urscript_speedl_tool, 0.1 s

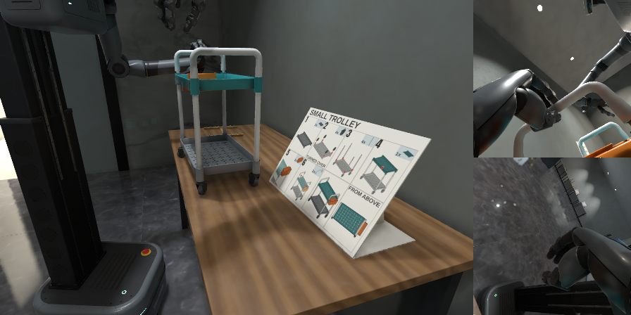R -127 -80 639, -30 94 15, -70 -11 -71, 25, tips 17 26 123, 25 68 124, 6 68 124, -13 41 67. L -157 -39 1150, 32 2 -95, -1 100 2, 13, tips 16 -31 123, 25 -60 124, 6 -60 124, -14 -42 57. Base. Camera 413, 0 35 94, 100 0 0

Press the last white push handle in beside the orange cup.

speedl(in_tool([0.000, 0.000, 0.000, 0.00, 0.00, 0.00]), a=5) # right
rq_move(188) # right
set_thumb([0.000, 0.000, 0.000]) # right
set_index([0.000, 0.000, 0.000]) # right
set_middle([0.000, 0.000, 0.000]) # right
set_ring([0.000, 0.000, 0.000]) # right
speedl(in_tool([0.003, 0.029, 0.009, -0.08, -0.04, -0.02]), a=5) # left
rq_move(255) # left
set_thumb([0.000, 0.000, 0.000]) # left
set_index([0.000, 0.000, 0.000]) # left
set_middle([0.000, 0.000, 0.000]) # left
set_ring([0.000, 0.000, 0.000]) # left
set_base([0.000, 0.000, 0.00])
